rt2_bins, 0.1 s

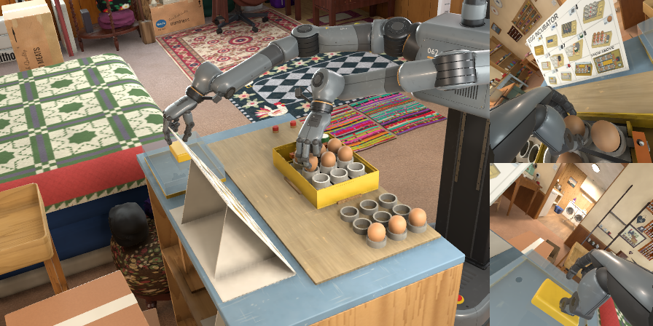R 735 -571 902, 17 -5 -98, 93 -31 18, 22, tips 16 20 123, 26 72 125, 6 44 75, -13 40 67. L 544 -187 888, -2 -1 -100, -94 -33 2, 35, tips 17 -20 123, 26 -71 125, 6 -73 124, -14 -42 57. Base. Camera 1538 758 1704, -54 -67 -51, -74 66 -9

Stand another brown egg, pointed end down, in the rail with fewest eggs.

0 128 128 128 128 128 128 197 128 128 128 128 128 128 128 128 128 128 128 128 128 128 128 128 128 128 201 128 128 128 128 128 128 128 128 128 128 128 128 128 128 128
